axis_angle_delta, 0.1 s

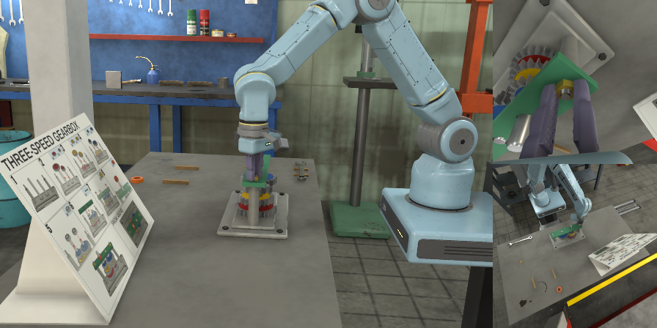R 540 193 142, 0 1 -100, 58 82 0, 16. Base. Camera 494 1226 448, 6 -96 -26, -100 -6 2

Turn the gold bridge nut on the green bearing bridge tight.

position: 0.1 -0.2 0.0; rotation: -0.02 0.01 -1.00 29.7; gripper: 0.8
base: 0.0 0.0 0.0
